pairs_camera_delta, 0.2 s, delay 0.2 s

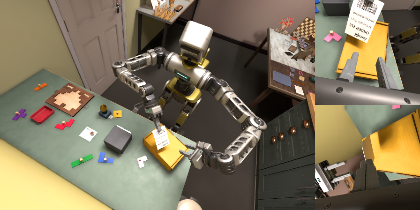R 7 123 752, 31 94 13, -41 0 91, 0. L 134 217 706, -59 -2 80, 70 -51 50, 36. Base. Camera 875, 12 -58 -81

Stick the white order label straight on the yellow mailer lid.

R: position x=+45 y=+28 z=-1 rotation rx=-1.0 ry=-8.0 rz=-12.6 | L: position x=+0 y=+0 z=+0 | base forward=+0 left=+0 turn_left=+0.0
